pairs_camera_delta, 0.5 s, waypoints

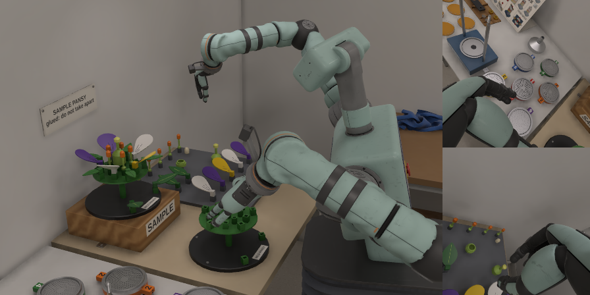R -57 -156 1819, 4 91 41, -37 -36 85, 13, tips 12 22 104, 13 57 106, 5 36 62. L 13 98 1150, -16 9 98, 62 -77 17, 81, tips 13 10 103, 18 -89 104, 3 -89 105. Base. Camera 1680, -3 -91 -41

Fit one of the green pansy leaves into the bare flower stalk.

R: position x=-40 y=+34 z=+35 rotation rx=+2.0 ry=+31.1 rz=+6.6 grip=-1 thumb thumb_x=+0 thumb_y=+0 thumb_z=+0 index index_x=+0 index_y=+0 index_z=+0 middle middle_x=+0 middle_y=+0 middle_z=+0 | L: position x=-1 y=+1 z=-1 rotation rx=+0.0 ry=+0.0 rz=-0.1 | base forward=+0 left=+0 turn_left=+0.0
